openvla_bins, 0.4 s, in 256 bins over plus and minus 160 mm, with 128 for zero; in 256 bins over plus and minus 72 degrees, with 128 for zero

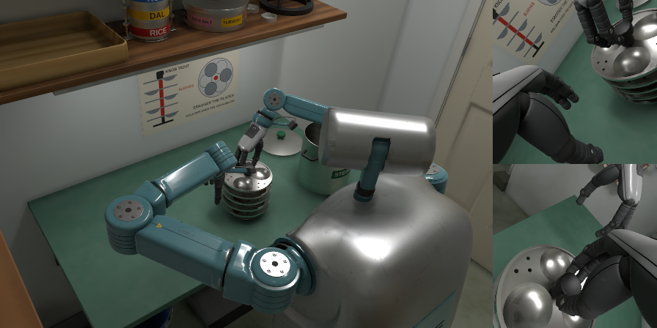R 7 6 1382, -6 78 62, -73 39 -56, 28, tips 15 26 124, 21 69 125, 4 69 124. L -95 76 1268, -6 78 62, 30 60 -74, 70, tips 15 -5 124, 21 -89 126, 4 -89 125. Base. Camera 1042, 6 -78 -62

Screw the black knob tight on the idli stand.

127 130 129 124 187 175 31 129 132 127 128 124 127 128 124 127 128 128 128 128 128 128 185 128 128 128 128 128 128 128 128 128 128 128 128
